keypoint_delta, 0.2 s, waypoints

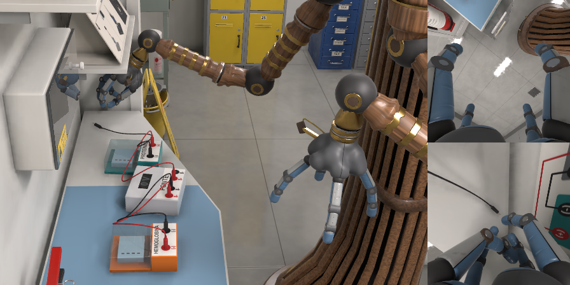R -355 1036 1968, -54 83 -14, -66 -32 68, 0, tips 0 35 122, 22 0 179, 0 45 179, -15 0 179. L 275 809 1087, -10 99 3, 6 -2 100, 195, tips 0 110 179, 110 0 179, 0 -110 179, -110 0 179. Base. Camera 1127, 2 52 86, 100 -3 0

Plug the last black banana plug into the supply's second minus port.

R489505491507503495506504495t500500500i501500501m500500500 L500500500 B500500500
